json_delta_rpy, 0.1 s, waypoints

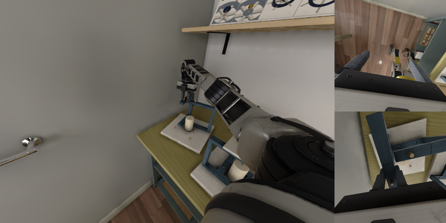R 521 -558 1032, 0 -1 -100, -97 -24 0, 26. L 305 264 1133, 0 0 -100, 0 -100 0, 110. Base. Head -40 33. Camera 108 -57 1362, 64 -54 -55, -65 -76 0

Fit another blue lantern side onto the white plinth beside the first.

{"right": {"position": {"x": -4.9, "y": -2.5, "z": -10.4}, "rotation": {"roll": 0.8, "pitch": -0.1, "yaw": 0.2}, "grip": 0.15}, "left": {"position": {"x": -0.4, "y": 0.1, "z": 0.1}}, "head": {"pan": -0.7, "tilt": -0.1}}
